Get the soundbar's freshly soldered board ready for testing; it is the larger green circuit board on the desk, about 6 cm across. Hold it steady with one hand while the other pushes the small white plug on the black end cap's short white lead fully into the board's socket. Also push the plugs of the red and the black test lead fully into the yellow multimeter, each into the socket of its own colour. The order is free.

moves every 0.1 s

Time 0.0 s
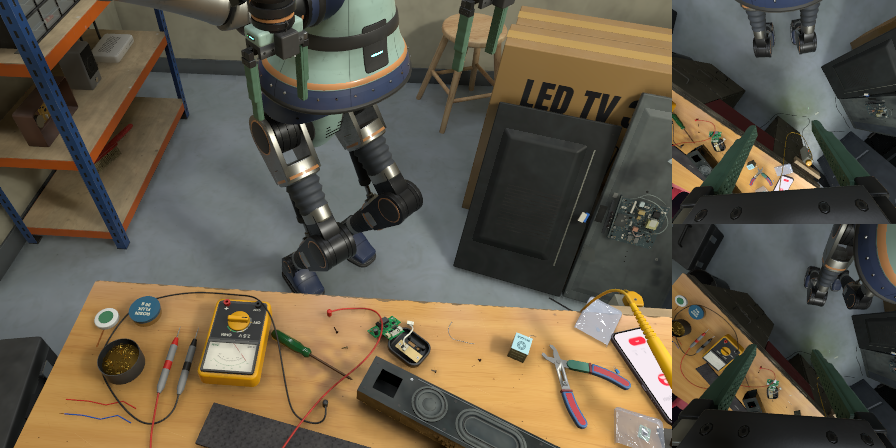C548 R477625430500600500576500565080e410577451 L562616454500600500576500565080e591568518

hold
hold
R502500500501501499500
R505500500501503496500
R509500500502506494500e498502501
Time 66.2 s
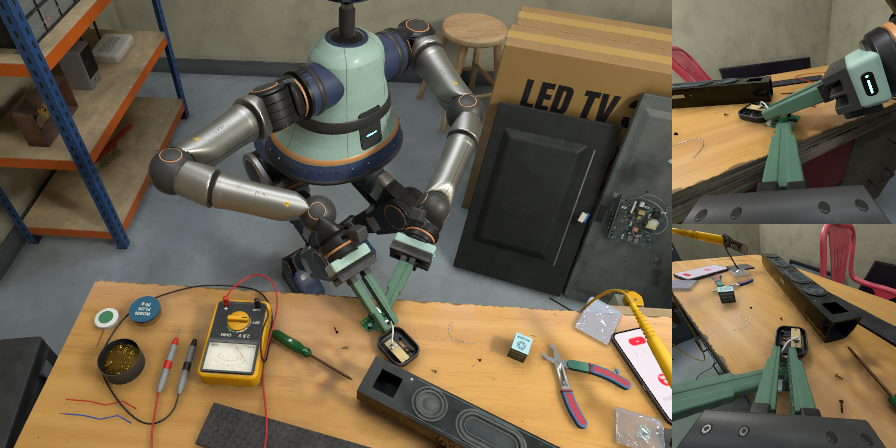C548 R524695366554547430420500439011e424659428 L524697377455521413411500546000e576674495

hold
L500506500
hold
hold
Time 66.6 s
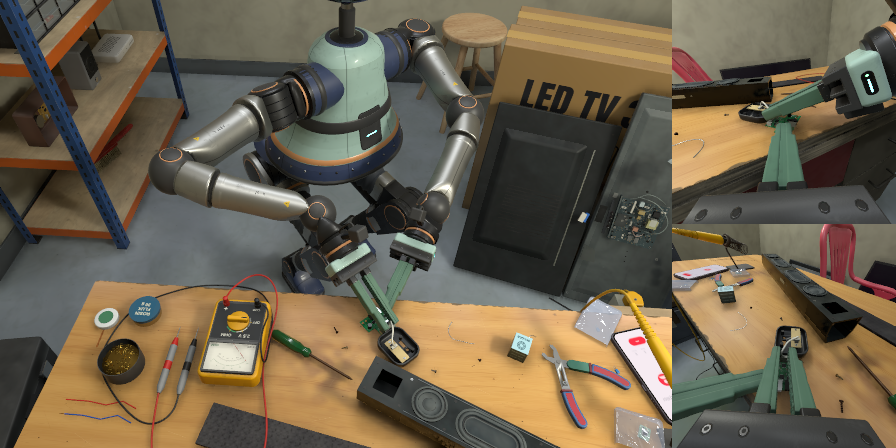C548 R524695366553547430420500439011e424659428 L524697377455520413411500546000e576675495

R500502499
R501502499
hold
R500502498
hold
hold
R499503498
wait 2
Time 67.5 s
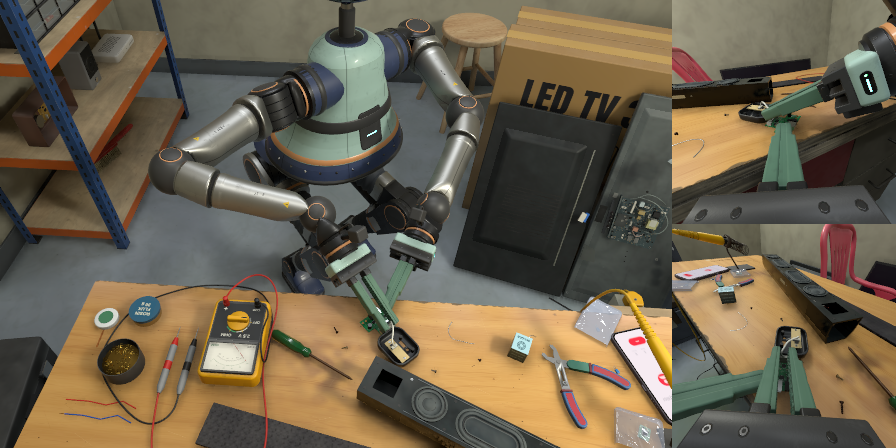C548 R524695365554546430421500439011e424659428 L524697377455520413411500546000e576675495

hold
hold
R499502498
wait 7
R500501498
hold
hold
R499502499
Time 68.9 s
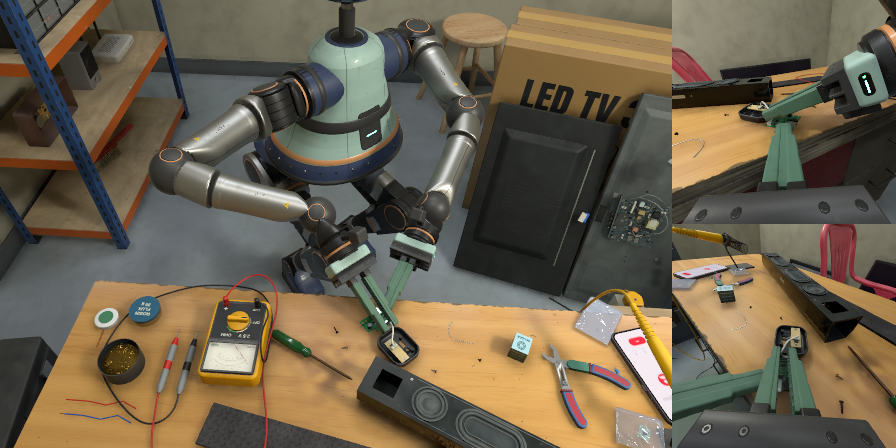C548 R524695365554547430421500439011e424659428 L524697377455520413411500546000e576675495

R500502500
R500502500
R500504500501500501500
R499505501
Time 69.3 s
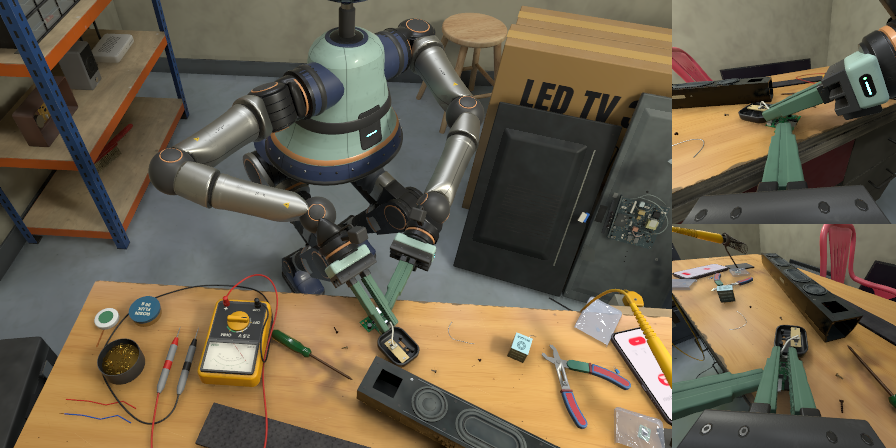C548 R524695365553547430420500439011e424659428 L524697377455520413411500546000e576675495

R499506501
R499508501502500501500
R499509501503500502500
R499511501
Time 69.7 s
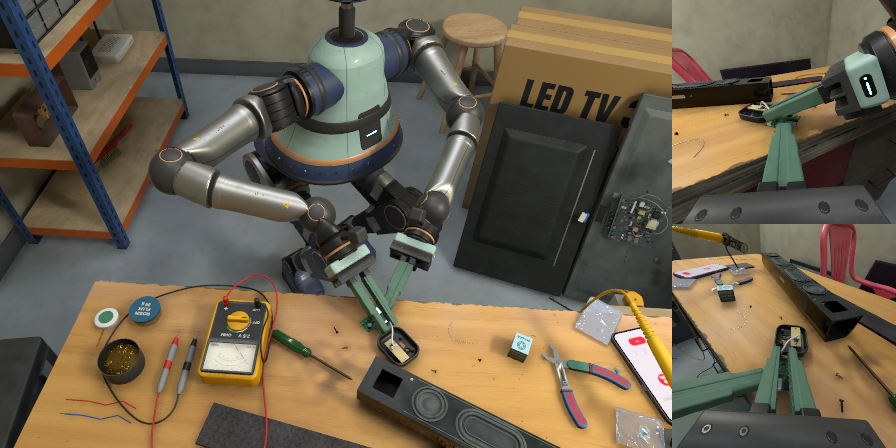C548 R524695365554547430421500439011e424659428 L524697377455520413411500546000e576675495

R499512501503501502500
R499514501
R499515501504500502500
R498516502504500503500
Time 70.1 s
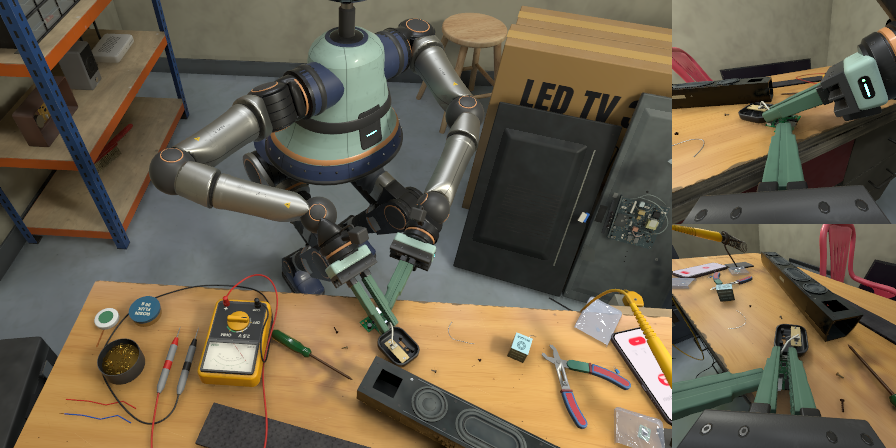C548 R524696365553547430420500440011e424659427 L524697377455520413411500545000e575675495

R498517502504500503500
R498518502
R498519502505500503500
R498521502
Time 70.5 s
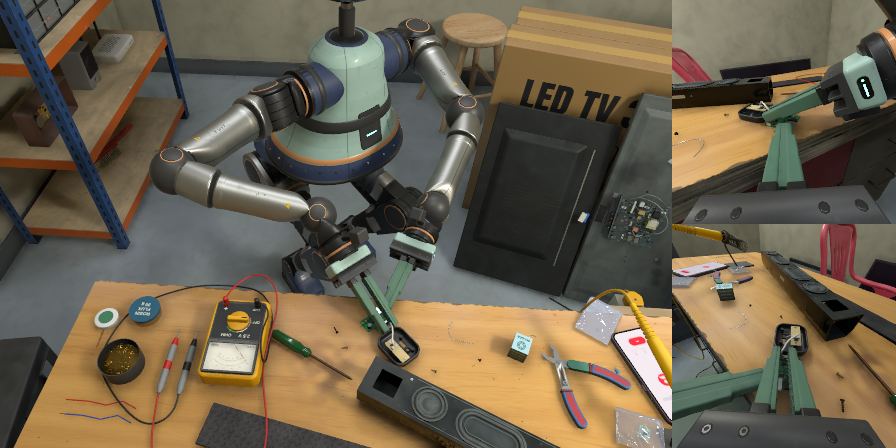C548 R524696365553548430420499439011e424659427 L524697377455520413411500546000e575675495

R498522502506500504500
R497524502
R497525502506500504500
R497527503
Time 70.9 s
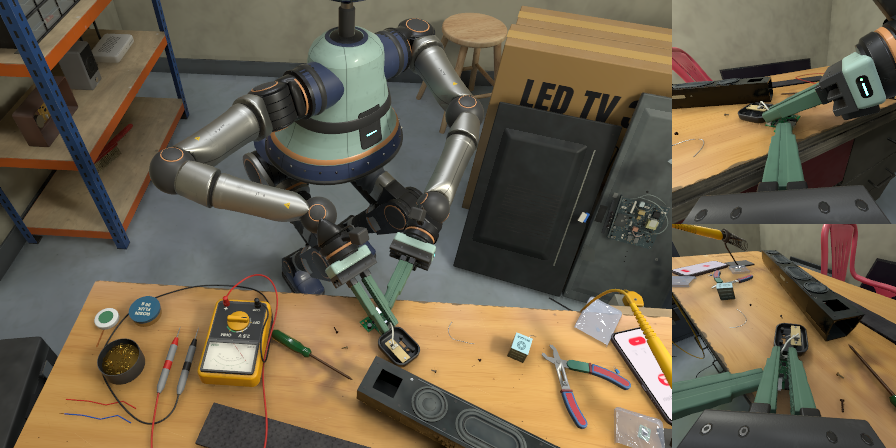C548 R524696365553548430421499439011e424659427 L524697377455520413411500546000e575675495

R497528503507501505500
R497530503
R497531503508500505500
R500503498501500500500 L500503498500500500500
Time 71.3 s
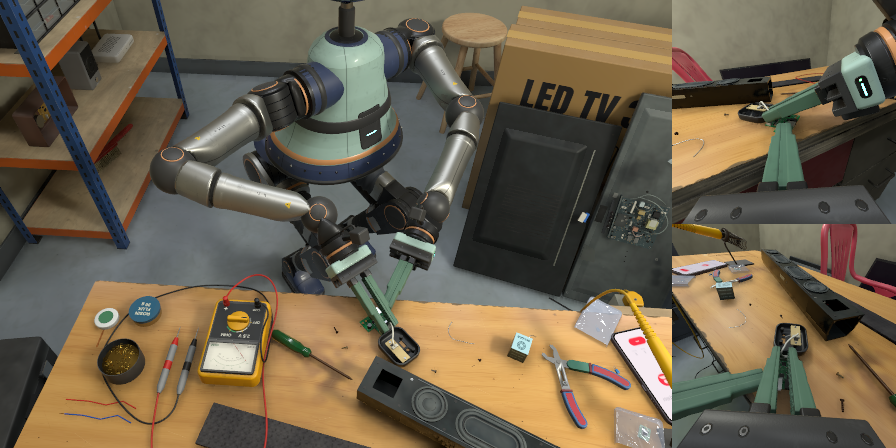C548 R524696365553548430420499439011e425659427 L524697377455520413411500546000e575675495

hold
hold
hold
hold
hold
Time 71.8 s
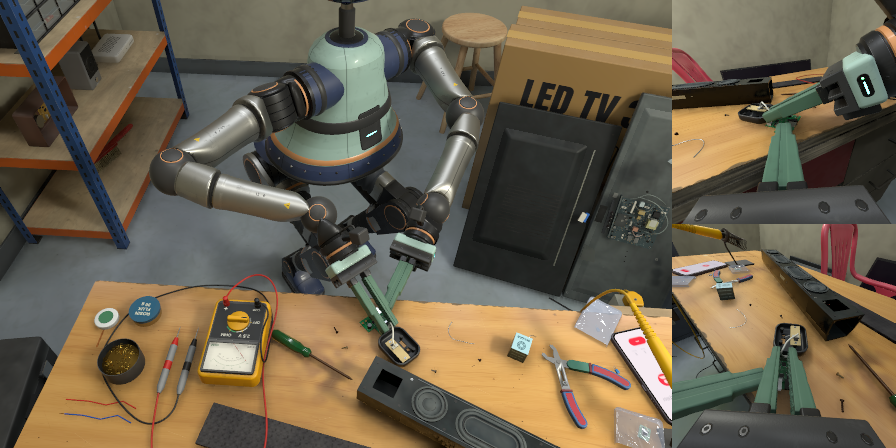C548 R524696365553548430420499439011e424659427 L524697377455519413411500545000e576675495

R500501499500500500500
hold
R500501500
hold
R500501500500500500510
R500501500500500500506
hold
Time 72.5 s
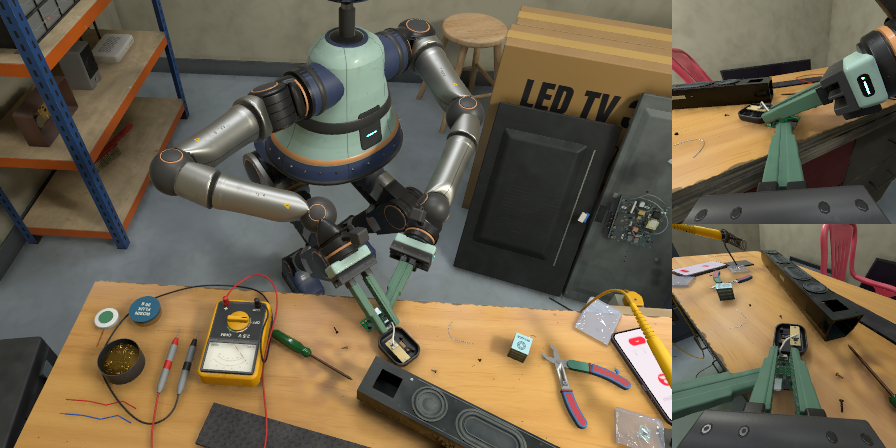C548 R524696365553548430420499439017e424659427 L524697377455519413411500545000e576675495

hold
hold
hold
R500498500 L500499500
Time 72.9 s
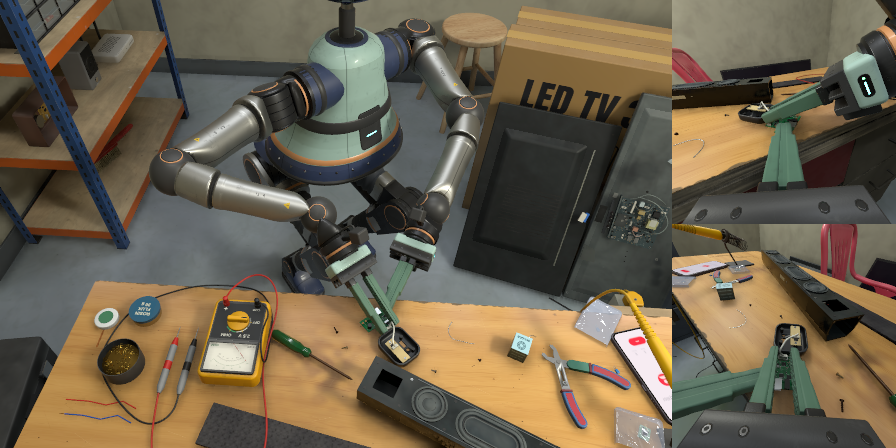C548 R524696365553548430420499439017e424659427 L524697377455519413411500545000e576675495

R499494501501500501500 L501495502
R496488505 L503490505
R494484509 L505488509
R493484509 L506489512
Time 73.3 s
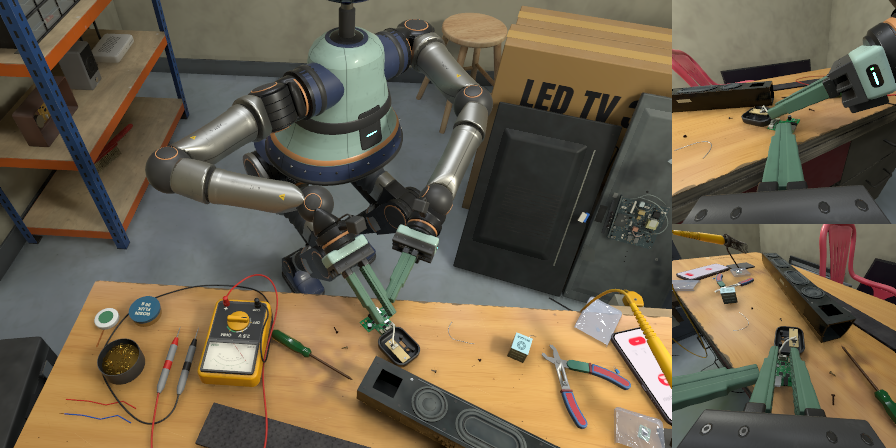C548 R522690368553549431420499439017e422659429 L525693380455520413411500545000e579668496

R493483509 L506490513
R494483508 L507490513
R495482507 L507491513501500500500
R495482506 L506491513
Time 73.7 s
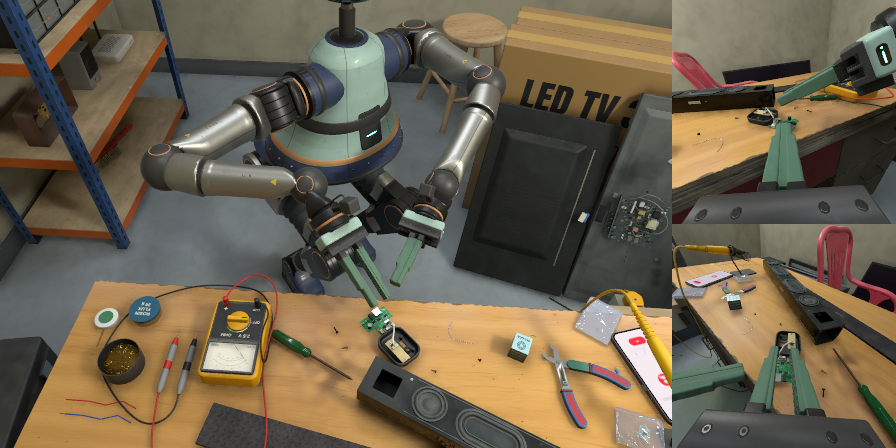C548 R519683371552549430420499439017e419659431 L528688386456520413411500545000e585657499

R495482506 L506490512
R496481506 L507490512
R496482505 L506490512
R496486504 L505492510
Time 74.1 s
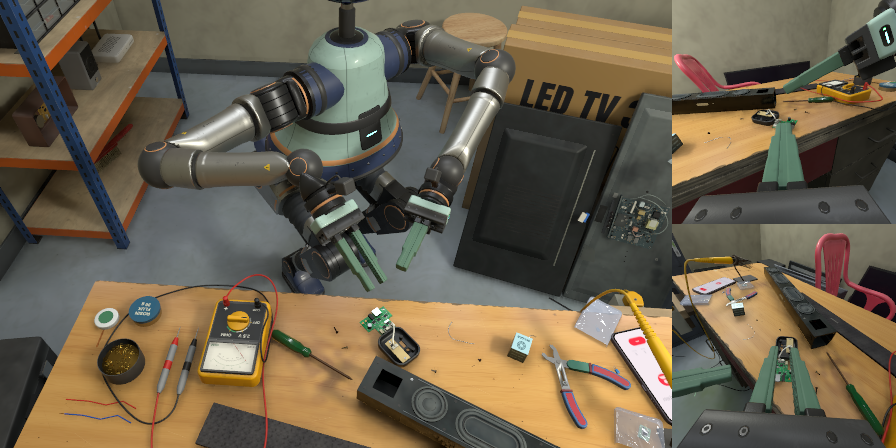C548 R517675374553549431420499439017e418659432 L531684391456520413411500545000e589649502

R497490503 L503495507
R499495502 L502498504
L500499501
hold
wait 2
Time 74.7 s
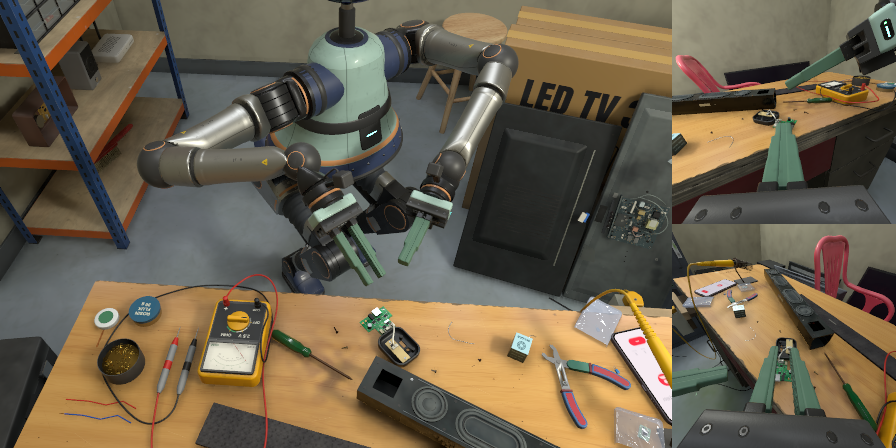C548 R517673375553549431420499439017e417659432 L532683392456520413411500545000e590647504

R502505498499500500503 L498503497
R503511496 L496506493
R504516495 L494509489
R505517494500500499500 L493511487501501500500
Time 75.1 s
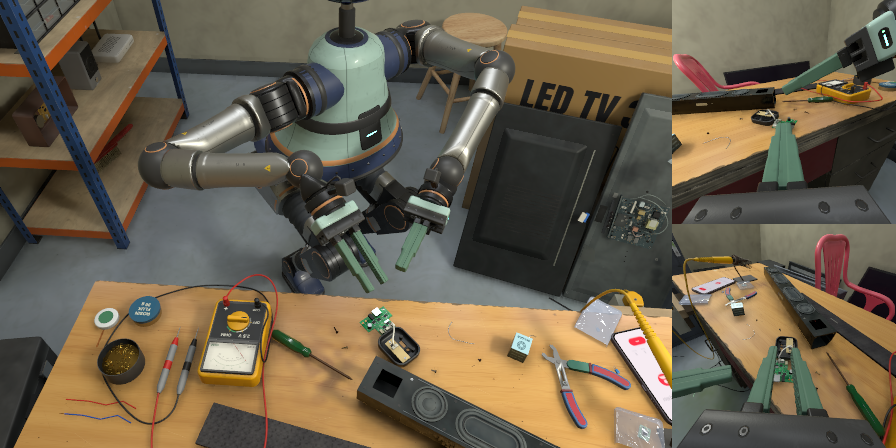C548 R518676374552549430420499439020e418659432 L530684390456520413411500545000e588651502

R505519493499499498500 L493511486
R505519493 L493511486
R505518493 L492511486500500499500
R506518492 L493511486
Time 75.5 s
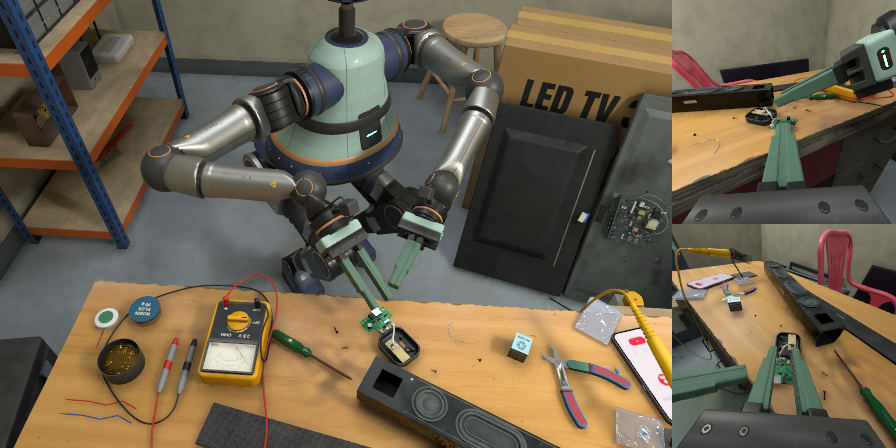C548 R520685370554547430421499439020e419660431 L527690383455522414411500546000e583660498

R507518491 L493511487
R507517491 L494511488501500500500
R506513493 L495509490
R504509495e505496497 L497506493
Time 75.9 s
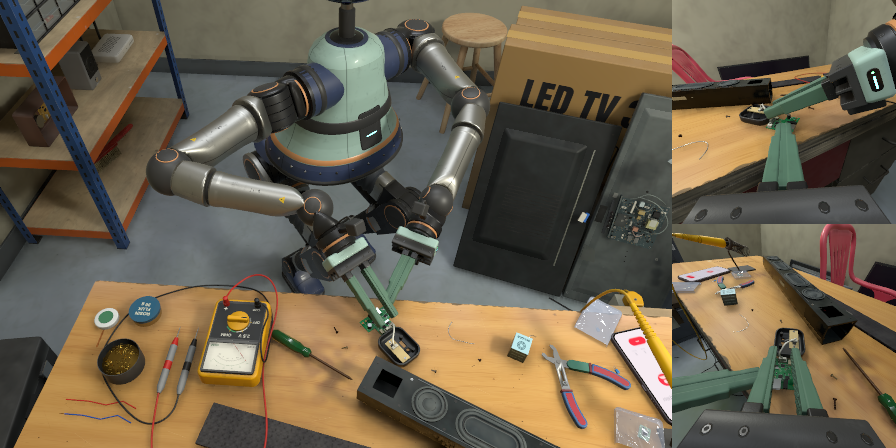C548 R523692366554547430421500439020e422660428 L524695378455523414412500547000e577670495

R502504497 L499504496
hold
hold
hold
R500501500
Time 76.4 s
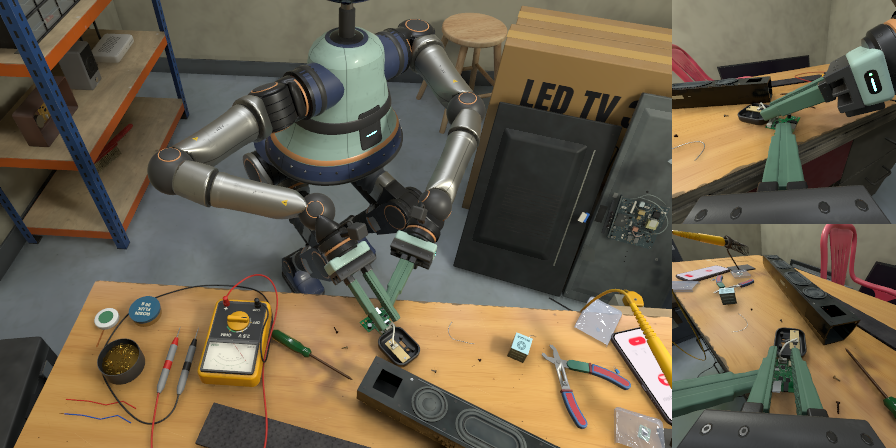C548 R524693366554547430421499439020e423659428 L524696377455523414411500546000e575672495

L500501500
R500500500 L500503500
L500504500
L500504500
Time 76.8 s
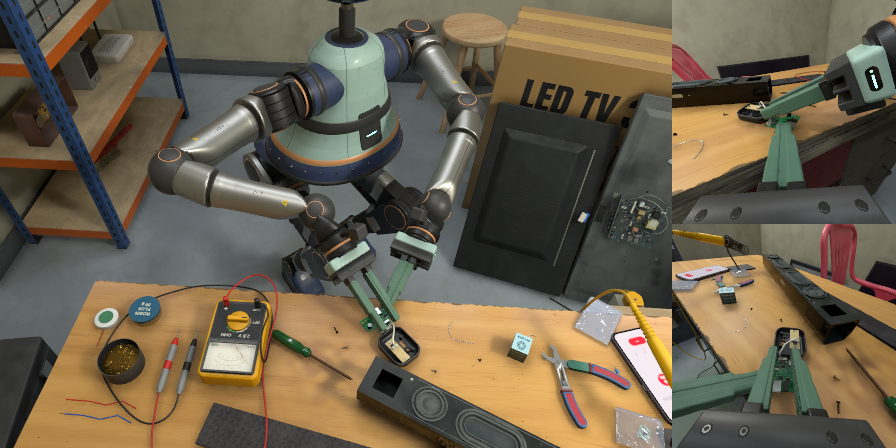C548 R524693366554547430421499439020e423659428 L524697377455523414411500546000e575673495

L500505500
L500500500
hold
hold
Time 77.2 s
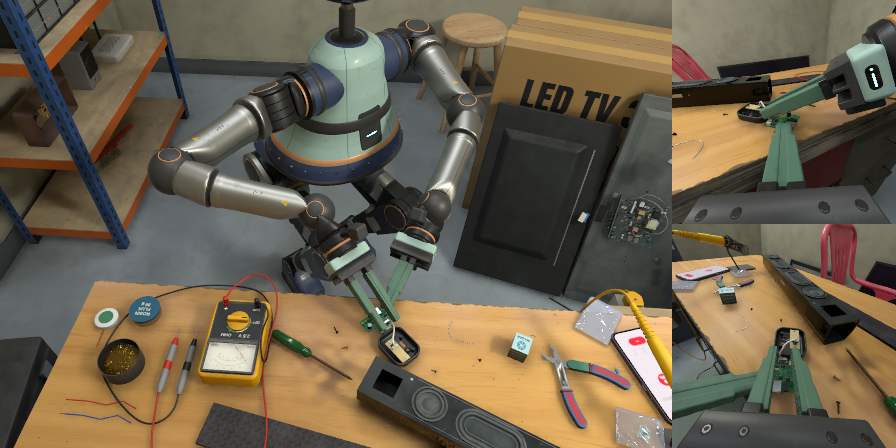C548 R524693366554547430421499439020e423659428 L524697377455522414411500546000e575673495

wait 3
L500501500
L500502500
L500503500
L500504500
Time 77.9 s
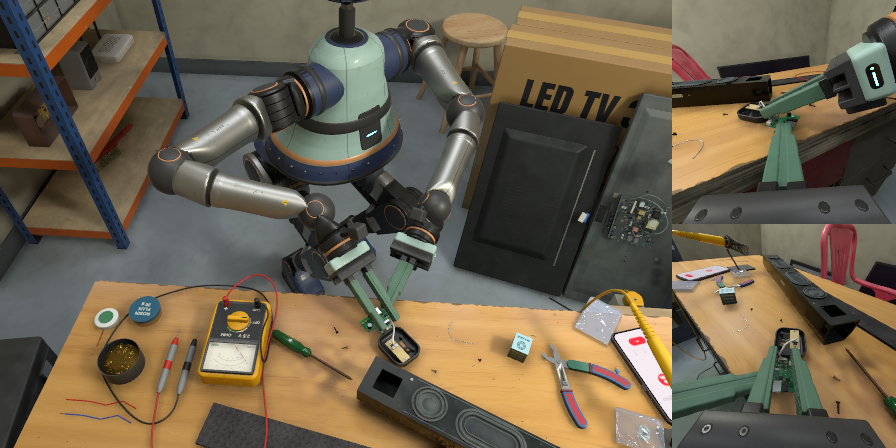C548 R524693366554547430421499439020e423659428 L524697377455522414411500546000e575673495

L500505500
hold
L500506500
hold
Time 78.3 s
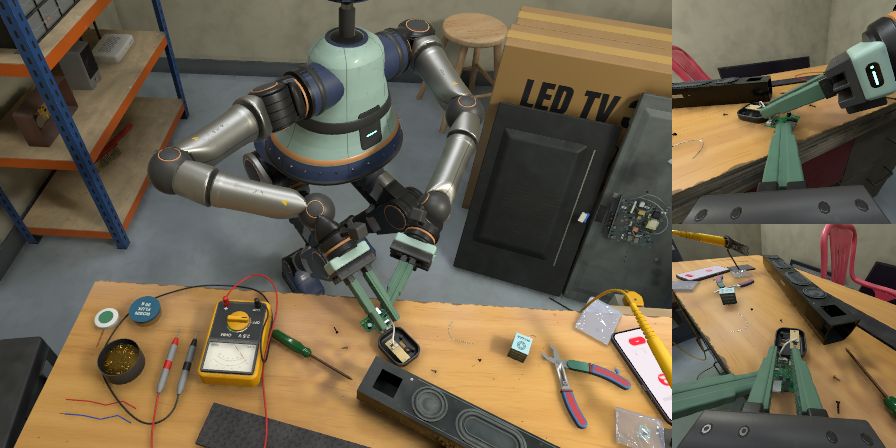C548 R524693366554547430421499439020e423659428 L524697377455521413411500546000e575674495

hold
R500502499500500500496
R500503499
R501504499
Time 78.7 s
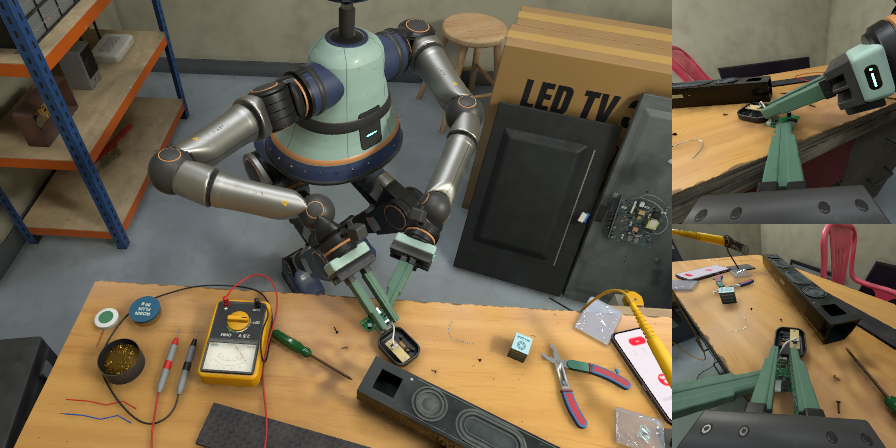C548 R524694366554547430421499439016e423659428 L524697377455521413411500546000e575674495

R501505498500501500500
R501504498
R500503499
hold
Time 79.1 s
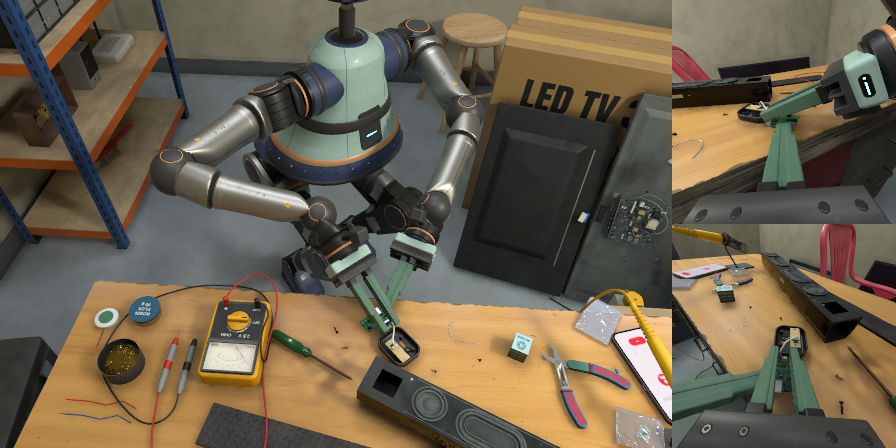C548 R524695365553547430420499439016e424659427 L524697377455521413411500546000e575674495

hold
hold
R500501500501500500493
hold
hold
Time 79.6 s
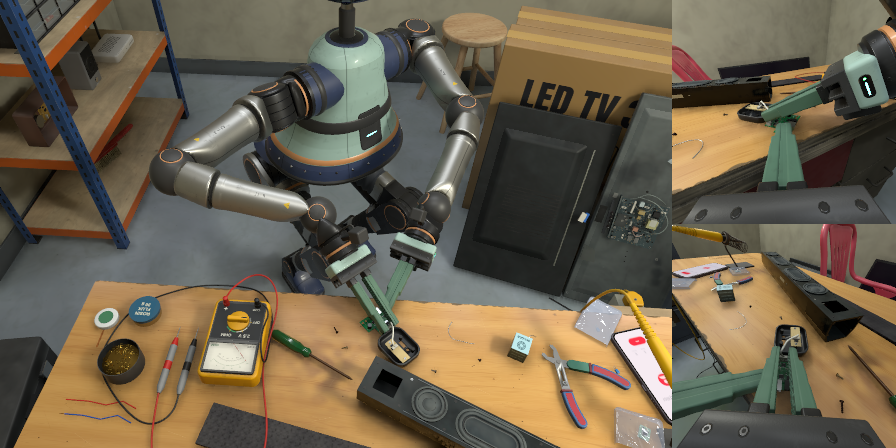C548 R524695365553547430420500439011e424659427 L524697377455521413411500546000e575674495

R500501499500500500495
hold
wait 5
R499502500
R499503500
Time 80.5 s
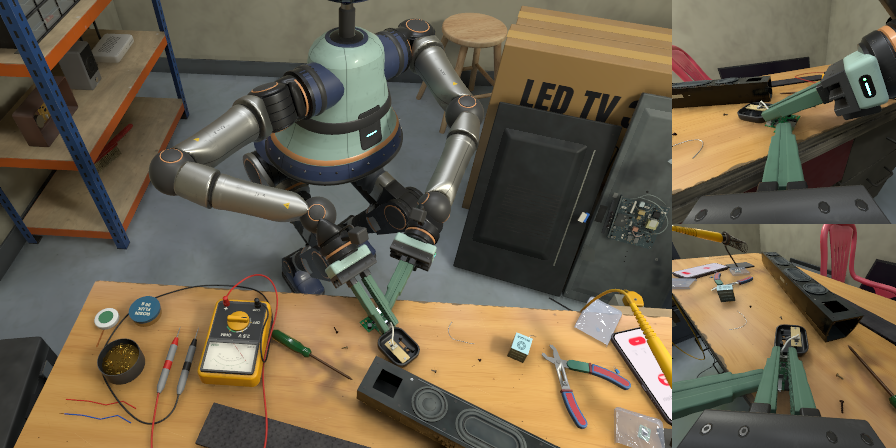C548 R524695365553547430421500439011e424659428 L524697377455521413411500546000e575674495

R499505500
R499506501502500501500
R499507501
R499509501502501502500
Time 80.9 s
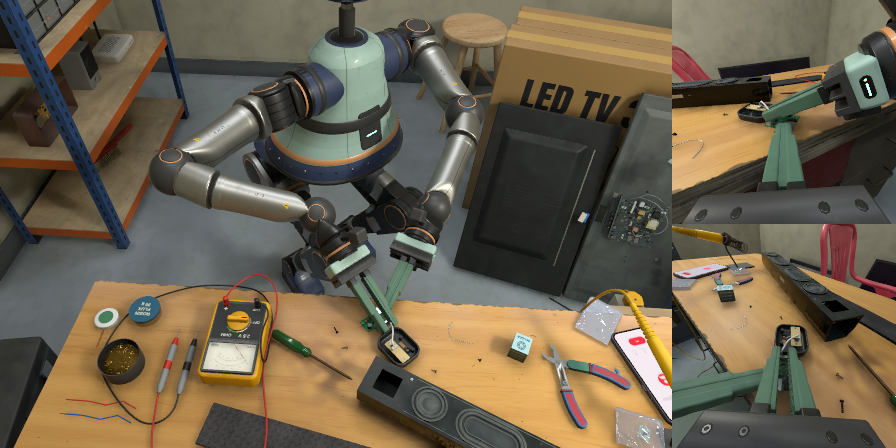C548 R524695365554547430421500439011e424659428 L524697377455521413411500546000e575674495

R499510501
R499511501503500502500
R498513501
R498514501504500503500
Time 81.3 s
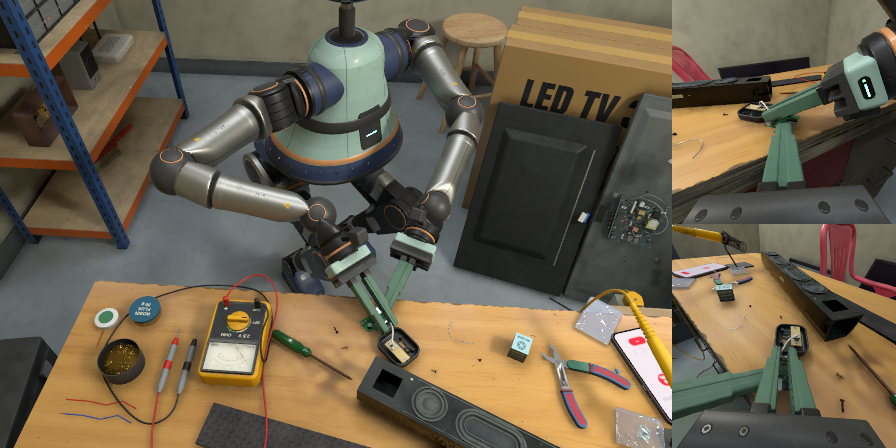C548 R524696365553547430420500440011e424659427 L524697377455521413411500546000e575674495

R498515502
R498516501504500503500
R498518502
R498519502505501503500
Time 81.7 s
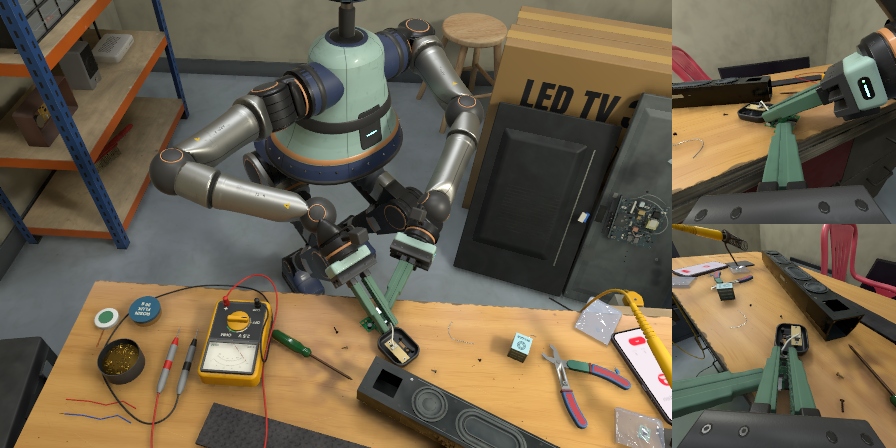C548 R524696365553548430421499439011e424659427 L524697377455521413411500546000e575674495

R498521502
R498522502506500504500
R497524502
R497525502506500504500
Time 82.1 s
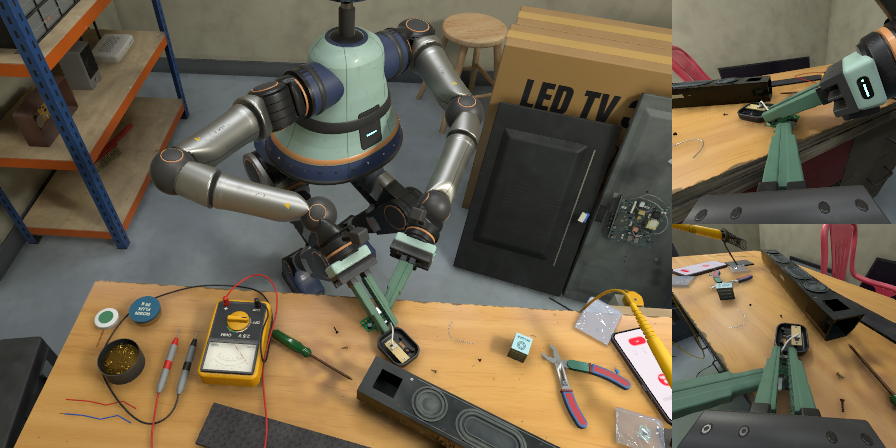C548 R524696365553548430420499439011e424659427 L524697377455521413411500546000e575674495

R497526502507500504500
R497528502
R497529502507501505500
R497531503
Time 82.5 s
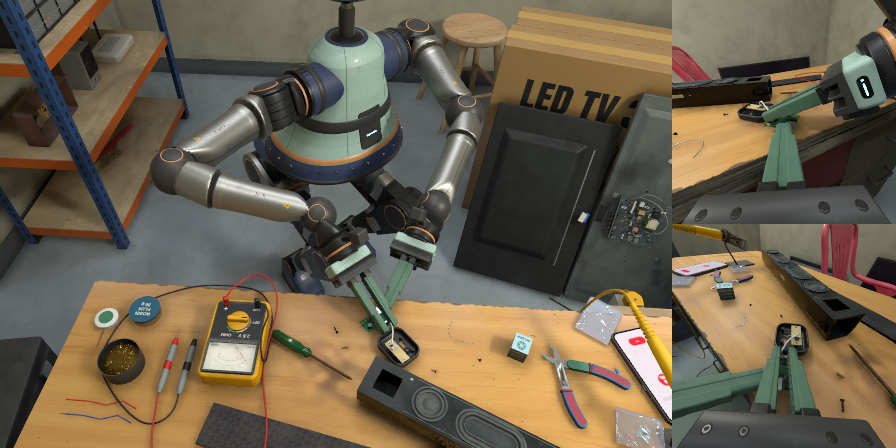C548 R524696365553548430420500439011e424659427 L524697377455521413411500546000e575674495

R500503498500500500500 L500503498500500500500
hold
L500503499501500500500
hold
